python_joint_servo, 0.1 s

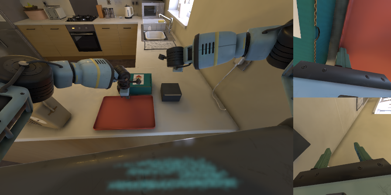R joints 120 33 -123 99 -133 83 5, 606 -290 219, 68 -52 -52, 57 -8 82, 70. L joints 104 7 -122 69 -80 58 -37, 553 55 23, 15 -1 -99, -98 11 -15, 0. Torso joints 513. Base. Head -8 49. Camera 96 -11 525, 65 -9 -75, -14 -99 0
right.servo_j([2.098, 0.569, -2.141, 1.723, -2.319, 1.446, 0.091])
right.gripper.move(0.070)
left.servo_j([1.815, 0.129, -2.132, 1.200, -1.396, 1.018, -0.649])
left.gripper.move(0.000)
torso.move(0.513)
base.move(0.000, 0.000, 0.000)
head.move(-0.141, 0.854)

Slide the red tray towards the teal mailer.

right.servo_j([2.098, 0.569, -2.141, 1.725, -2.319, 1.447, 0.092])
left.servo_j([1.843, 0.146, -2.131, 1.248, -1.399, 1.023, -0.625])
left.gripper.move(0.001)
head.move(-0.139, 0.854)
